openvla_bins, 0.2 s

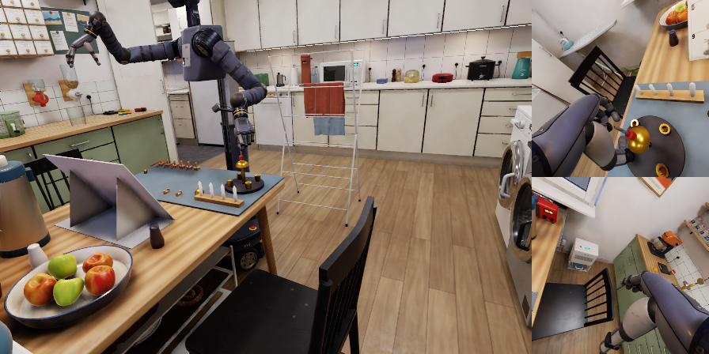R -874 -547 1495, 7 93 36, -84 25 -48, 96, tips 15 -12 123, 21 106 124, 4 106 125, -13 107 122, -28 104 102. L -102 -109 1288, 2 95 31, -25 -30 92, 16, tips 17 -25 107, 18 -68 108, 6 -44 70, -10 -40 61, -21 -39 56. Base. Camera 1270, -7 -93 -35

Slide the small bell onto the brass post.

128 128 128 128 128 128 255 128 128 128 128 128 128 128 128 128 128 128 128 128 128 128 117 108 119 128 124 126 35 128 126 127 128 130 127 128 128 129 128 128 131 128 128 129 128 128 128
